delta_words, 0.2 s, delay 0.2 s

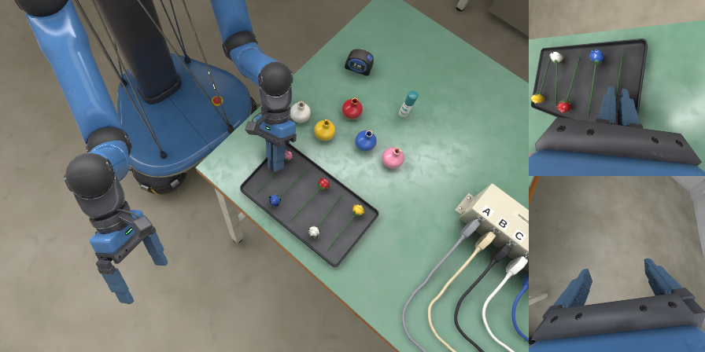R -239 871 134, 28 71 -65, -42 -52 -74, 94. L 16 1071 447, 1 79 -62, -66 47 59, 11. Camera 1099, -1 93 36, 100 1 0

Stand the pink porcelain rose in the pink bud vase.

R right 0 L down 1 close 11
